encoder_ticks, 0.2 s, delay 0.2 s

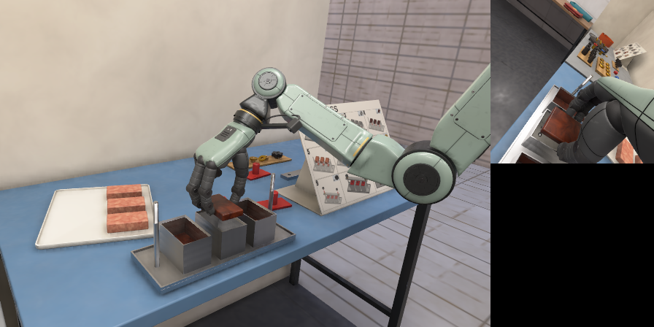R joints 0 19 96 35 -97 -58, 606 128 115, 1 2 -100, 38 93 2, 47, tips 19 21 149, 31 87 150, 8 88 150, -13 52 67. Torso joints 690. Base. Camera 223 707 448, 47 -82 -33, -86 -51 6
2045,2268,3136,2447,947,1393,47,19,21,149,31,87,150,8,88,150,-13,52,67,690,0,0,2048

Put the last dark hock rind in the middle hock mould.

2044,2267,3116,2451,951,1372,32,20,37,146,30,80,148,8,80,148,-13,52,67,690,0,0,2048
